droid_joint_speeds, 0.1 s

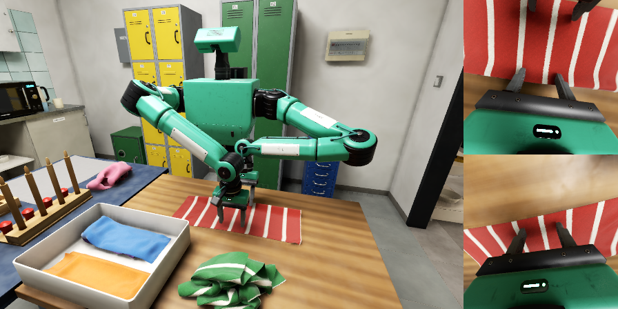R joints 101 -12 -121 79 -67 60 82, 501 172 27, -6 1 -100, 0 -100 -1, 64. L joints 74 50 -102 143 48 -87 97, 378 177 27, 29 0 -96, 0 -100 -1, 64. Torso joints 594. Base. Camera 1081 338 516, -89 -25 -38, -27 96 0

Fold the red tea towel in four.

[-0.16, 0.03, 0.12, -0.04, -0.20, 0.11, 0.06, 0.42, -0.04, -0.03, -0.03, -0.04, -0.05, 0.02, 0.01, 0.42, -0.009, 0.000, 0.000, 0.00]
